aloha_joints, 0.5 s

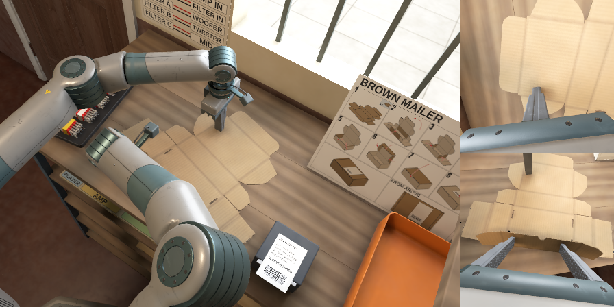R joints 126 -5 -109 103 -80 66 -81, 525 151 52, 37 3 -93, 8 -100 0, 120. L joints 98 25 -90 59 92 -93 -35, 785 239 15, 7 1 -100, -93 -37 -7, 0. Torso joints 504. Base. Camera 334 -270 888, 40 39 -83, 79 -60 10
[1.714, 0.444, -1.579, 1.027, 1.606, -1.628, -0.605, 0.00, 2.207, -0.088, -1.898, 1.792, -1.395, 1.152, -1.411, 0.94, 0.504, 0.000, 0.000, 0.000]

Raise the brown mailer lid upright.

[1.699, 0.465, -1.572, 1.124, 1.614, -1.626, -0.531, 0.00, 2.161, -0.076, -1.943, 1.796, -1.418, 1.116, -1.413, 0.94, 0.503, 0.000, 0.000, 0.000]
